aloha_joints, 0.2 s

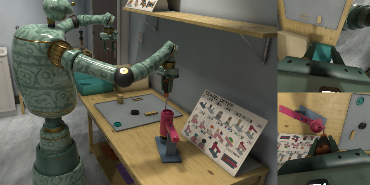R joints 72 47 -46 74 123 -143 -125, 535 -400 311, 1 0 -100, -31 95 0, 33. L joints 111 47 -93 104 144 -118 8, 445 224 391, 0 -1 -100, -100 -1 0, 50. Torso joints 413. Base. Camera -168 -1437 792, 43 82 -38, 89 -45 3
[1.943, 0.826, -1.632, 1.823, 2.509, -2.055, 0.132, 0.46, 1.253, 0.816, -0.800, 1.289, 2.151, -2.504, -2.179, 0.30, 0.413, 0.000, 0.000, 0.000]

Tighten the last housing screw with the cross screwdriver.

[1.943, 0.822, -1.632, 1.818, 2.510, -2.056, 0.131, 0.46, 1.257, 0.823, -0.822, 1.286, 2.137, -2.470, -2.107, 0.21, 0.413, 0.000, 0.000, 0.000]
